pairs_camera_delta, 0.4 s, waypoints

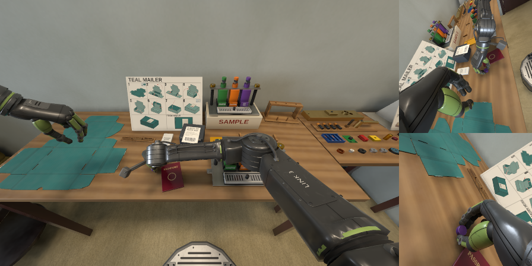R -208 152 600, -2 71 71, -60 -57 55, 19, tips 15 27 125, 24 61 125, 7 61 125, -10 40 66, -22 39 60. L -396 18 419, 0 73 68, -88 32 -34, 14, tips 15 -32 124, 23 -61 126, 7 -61 125, -10 -40 66, -21 -39 59. Base. Head 0 43. Camera 537, 0 -73 -68

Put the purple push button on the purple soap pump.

R: position x=+1 y=-6 z=-6 grip=-17 thumb thumb_x=+2 thumb_y=+17 thumb_z=-5 index index_x=-1 index_y=-6 index_z=-2 middle middle_x=-1 middle_y=-6 middle_z=-3 ring ring_x=+0 ring_y=+0 ring_z=-5 little little_x=+1 little_y=+1 little_z=-4 | L: position x=+0 y=+0 z=+0 rotation rx=+0.1 ry=+0.0 rz=+0.0 thumb thumb_x=+0 thumb_y=+0 thumb_z=+0 index index_x=+0 index_y=-1 index_z=+0 middle middle_x=+0 middle_y=-1 middle_z=-1 ring ring_x=+0 ring_y=+0 ring_z=+0 little little_x=+0 little_y=+0 little_z=+0 | base forward=+0 left=+0 turn_left=+0.0 | head pan=+0.1 tilt=+0.0
